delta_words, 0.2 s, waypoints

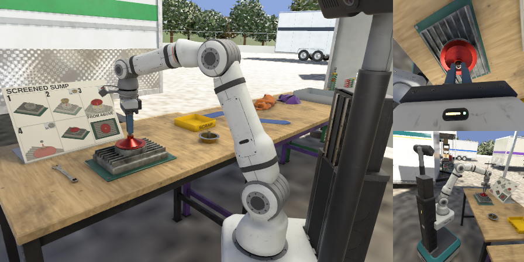R -242 330 972, 0 100 0, -40 0 92, 12. Base. Camera 461, 1 32 95, 100 -3 0

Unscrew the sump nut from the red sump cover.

R right 1 ccw 24 close 12
